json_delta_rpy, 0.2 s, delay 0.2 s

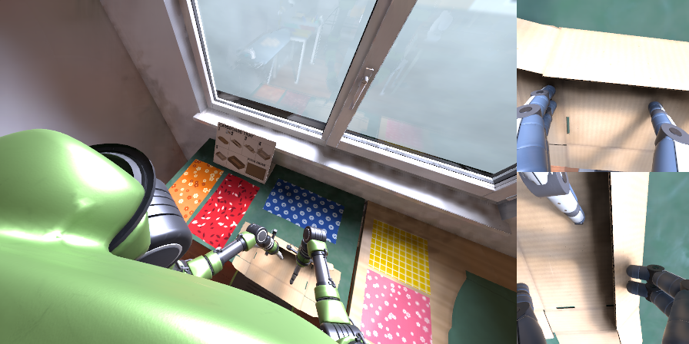R 296 -95 27, -2 0 -100, 100 0 -2, 124, tips 0 -104 126, 12 37 130, -12 37 130. L 272 60 16, 1 1 -100, -1 -100 -1, 126, tips 0 75 145, 12 -74 147, -12 -74 147. Base. Camera 94 32 1010, 50 25 -83, 45 -89 0

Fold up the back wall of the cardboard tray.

{"right": {"position": {"x": 10.6, "y": -0.3, "z": 5.5}, "rotation": {"roll": -0.3, "pitch": -1.7, "yaw": 0.1}, "grip": 0.93}, "left": {"position": {"x": -0.3, "y": -0.1, "z": 0.1}, "grip": 0.93}}
